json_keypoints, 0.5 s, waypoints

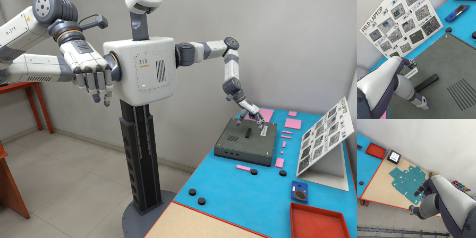R 460 -340 456, 0 0 -100, 98 18 0, 15, tips 15 25 125, 15 68 125, 6 43 74, -10 41 66, -22 39 60. L 363 398 102, 1 0 -100, -91 -42 -1, 96, tips 15 13 123, 23 -105 124, 6 -106 125, -10 -40 66, -22 -39 59. Base. Camera 991 -495 628, -74 53 -41, 60 80 -5
{"right": {"points": [460.4, -339.7, 576.2, 443.1, -342.8, 456.2, 477.8, -336.5, 456.2], "thumb": [14.6, 25.3, 124.7], "index": [15.4, 68.0, 125.3], "middle": [6.3, 43.1, 74.3], "ring": [-9.8, 40.5, 66.4], "little": [-21.6, 39.0, 60.0]}, "left": {"points": [361.5, 398.0, 221.6, 310.3, 373.3, 101.1, 415.5, 422.2, 102.2], "thumb": [14.8, 12.6, 122.6], "index": [23.4, -105.5, 124.4], "middle": [6.4, -106.2, 124.9], "ring": [-9.9, -40.2, 65.7], "little": [-21.6, -39.0, 59.2]}, "base": [0.0, 0.0, 0.000]}

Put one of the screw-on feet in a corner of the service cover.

{"right": {"points": [460.4, -339.7, 576.3, 443.1, -342.8, 456.3, 477.7, -336.6, 456.3], "thumb": [14.7, 25.8, 124.8], "index": [15.0, 67.7, 125.5], "middle": [6.3, 43.2, 74.5], "ring": [-9.8, 40.6, 66.5], "little": [-21.4, 39.0, 59.5]}, "left": {"points": [388.6, 330.1, 261.9, 348.0, 322.8, 141.5, 432.0, 336.1, 142.4], "thumb": [14.8, -3.4, 124.6], "index": [23.5, -81.1, 125.5], "middle": [6.3, -82.2, 125.9], "ring": [-9.9, -40.3, 65.3], "little": [-21.4, -38.9, 59.2]}}
